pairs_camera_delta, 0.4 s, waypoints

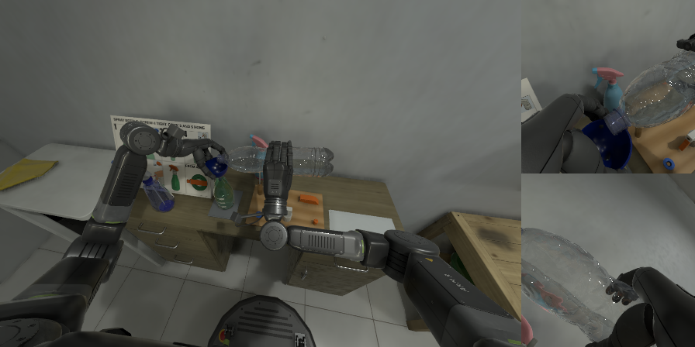R 43 -48 527, 17 -59 79, -7 -80 -59, 70, tips 17 4 126, 20 92 127, 4 86 126, -13 90 122, -28 105 101. L -134 -20 560, 49 71 51, -37 70 -61, 63, tips 15 -8 124, 24 -84 126, 6 -87 125, -10 -43 56, -22 -42 51. Base. Head 7 44. Camera 610, -1 -68 -73

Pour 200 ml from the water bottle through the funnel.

R: position x=+0 y=-4 z=-4 rotation rx=+0.0 ry=+1.2 rz=-1.1 grip=-15 thumb thumb_x=-1 thumb_y=+23 thumb_z=+0 index index_x=+0 index_y=-10 index_z=+1 middle middle_x=+0 middle_y=-13 middle_z=-2 ring ring_x=+0 ring_y=-3 ring_z=+0 little little_x=+0 little_y=+0 little_z=+0 | L: position x=+0 y=+0 z=+0 grip=-15 thumb thumb_x=+0 thumb_y=-12 thumb_z=-1 index index_x=-1 index_y=+6 index_z=+0 middle middle_x=+0 middle_y=+6 middle_z=-1 ring ring_x=+0 ring_y=+0 ring_z=+0 little little_x=+0 little_y=+0 little_z=+0
